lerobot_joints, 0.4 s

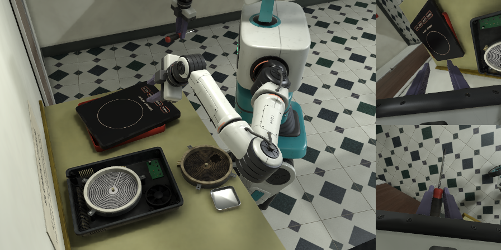R joints 120 84 -123 107 -99 82 156, 418 -495 129, 13 -15 -98, -72 67 -20, 25. L joints 110 86 -83 137 -81 63 -108, 411 209 313, 54 -45 -71, -10 80 -59, 47. Torso joints 363. Base. Camera 183 1137 1035, 9 -73 -68, -99 -12 0
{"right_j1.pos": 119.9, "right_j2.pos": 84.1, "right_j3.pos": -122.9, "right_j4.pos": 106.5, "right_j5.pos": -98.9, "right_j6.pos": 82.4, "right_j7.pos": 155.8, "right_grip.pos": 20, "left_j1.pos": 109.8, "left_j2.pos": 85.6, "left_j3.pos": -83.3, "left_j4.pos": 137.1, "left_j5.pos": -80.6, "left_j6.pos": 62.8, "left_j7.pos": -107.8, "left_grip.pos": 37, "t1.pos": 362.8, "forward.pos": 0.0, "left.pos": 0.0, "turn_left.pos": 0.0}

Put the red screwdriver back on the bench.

{"right_j1.pos": 120.0, "right_j2.pos": 84.1, "right_j3.pos": -122.8, "right_j4.pos": 106.6, "right_j5.pos": -98.8, "right_j6.pos": 82.4, "right_j7.pos": 155.8, "right_grip.pos": 0, "left_j1.pos": 109.8, "left_j2.pos": 85.7, "left_j3.pos": -83.4, "left_j4.pos": 137.0, "left_j5.pos": -80.6, "left_j6.pos": 62.8, "left_j7.pos": -107.8, "left_grip.pos": 37, "t1.pos": 362.8, "forward.pos": 0.0, "left.pos": 0.0, "turn_left.pos": 1.1}
